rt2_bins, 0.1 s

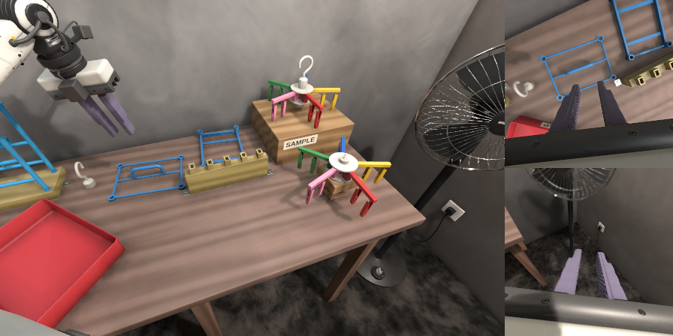R 450 -564 216, 76 -6 -64, -9 -100 0, 28. L 507 487 211, 21 -6 -97, 33 -94 13, 32. Base. Head 18 44. Camera 148 26 545, 68 22 -69, 31 -95 0

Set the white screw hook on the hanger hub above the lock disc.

0 128 128 128 128 128 128 200 123 144 119 129 133 136 191 128 128 128 128 128
